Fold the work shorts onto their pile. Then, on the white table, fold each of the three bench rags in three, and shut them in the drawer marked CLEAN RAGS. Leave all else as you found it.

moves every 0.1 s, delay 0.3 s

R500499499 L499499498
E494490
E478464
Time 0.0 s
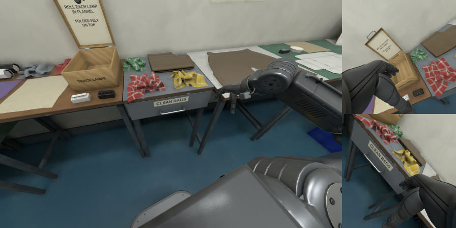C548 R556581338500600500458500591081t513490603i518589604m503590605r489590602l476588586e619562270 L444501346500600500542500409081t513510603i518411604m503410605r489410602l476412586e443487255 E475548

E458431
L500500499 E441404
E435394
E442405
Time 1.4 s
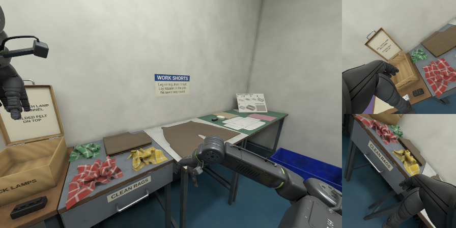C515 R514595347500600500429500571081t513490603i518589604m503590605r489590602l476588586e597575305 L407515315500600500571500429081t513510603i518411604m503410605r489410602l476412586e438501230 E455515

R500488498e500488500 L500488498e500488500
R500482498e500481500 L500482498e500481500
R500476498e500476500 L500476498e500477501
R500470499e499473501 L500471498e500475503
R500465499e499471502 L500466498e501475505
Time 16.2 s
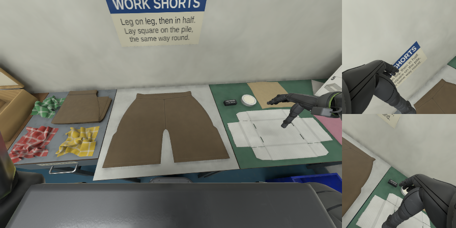C556 R595585308487599501503499600081t513490603i518589604m503590605r489590602l476588586e622569217 L498499360500600500500500400081t513510603i518411604m503410605r489410602l476412586e459484278 E500556

R449526523504493523500e478551526
R435521528505489524500e475552535
R420515531506485524500e470551545
R406506532507481523500e466548555
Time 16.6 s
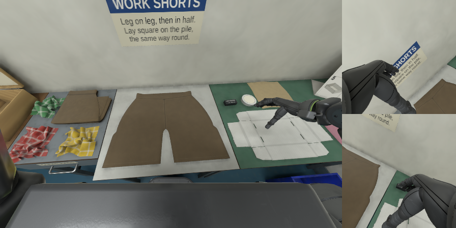C556 R585594312466594503501498600081t513490603i518589604m503590605r489590602l476588586e617584222 L498499360500600500500500400081t513510603i518411604m503410605r489410602l476412586e459484278 E500556

R392496530508478522500e463542564
R381485525509474519500
R372475516511470516500e457524579
R368468505512467513500e454512583
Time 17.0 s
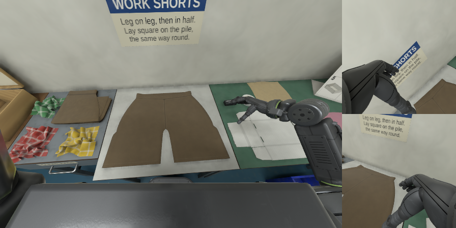C556 R560599322443582500486490599081t513490603i518589604m503590605r489590602l476588586e607599237 L498499360500600500500500400081t513510603i518411604m503410605r489410602l476412586e459484278 E500556

R367463491514465509500e452500585
R370463476515464504500e452487584
R377467462516463499500e452475581
R388476451517464494500e453465576
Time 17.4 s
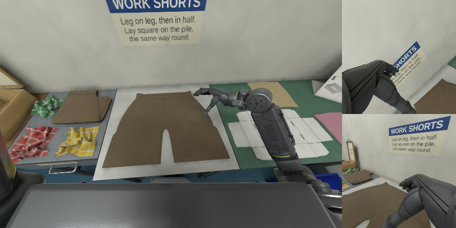C556 R520591327432572488458476588081t513490603i518589604m503590605r489590602l476588586e594605263 L498499360500600500500500400081t513510603i518411604m503410605r489410602l476412586e459484278 E500556

R402487443518465490500e454456570
R418499440519468487500e456450562
R434511442520470484500e459447553
R450521447520473482500e462443545
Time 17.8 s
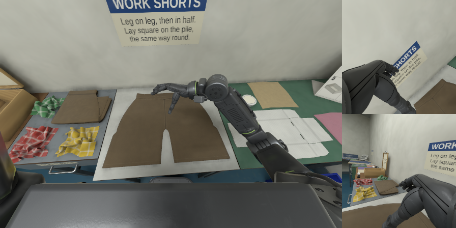C556 R482582316441576474428464559081t513490603i518589604m503590605r489590602l476588586e579596288 L498499360500600500500500400081t513510603i518411604m503410605r489410602l476412586e460484278 E500556

R465529455519477481500e465444536
R478534464518480480500e469445529
R488536474517484481500e473449522
R496535483516486482500e476453517
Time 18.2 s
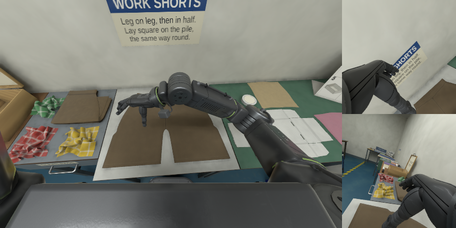C556 R461586299464590476408470525081t513490603i518589604m503590605r489590602l476588586e566579304 L498499360500600500500500400081t513510603i518411604m503410605r489410602l476412586e460484278 E500556

R501531490514489484500e480459512
R504526495512492487500e483466508
R505520498510494490500e487474505
R505514499507496493500e492482503
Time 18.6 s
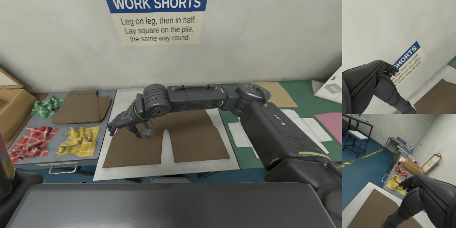C556 R458597291487599489401488503081t513490603i518589604m503590605r489590602l476588586e558563310 L498499360500600500500500400081t513510603i518411604m503410605r489410602l476412586e460484278 E500556

R503508499
hold
hold
hold
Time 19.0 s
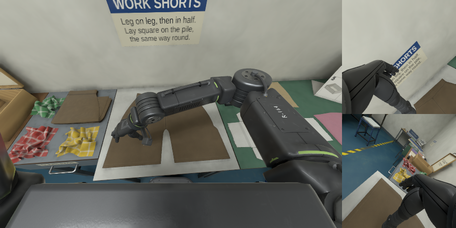C556 R460604291499600499400499496081t513490603i518589604m503590605r489590602l476588586e555557312 L498499360500600500500500400081t513510603i518411604m503410605r489410602l476412586e460484278 E500556

hold
hold
hold
R500499498
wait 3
B500501500
B499509500
B497518500
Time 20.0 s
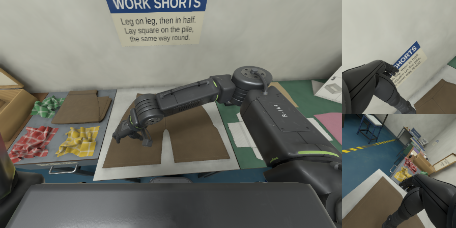C556 R460605290500600500400500495081t513490603i518589604m503590605r489590602l476588586e555556312 L498499360500600500500500400081t513510603i518411604m503410605r489410602l476412586e460484278 E500556

R497500498 B497522499
B498514500
hold
hold
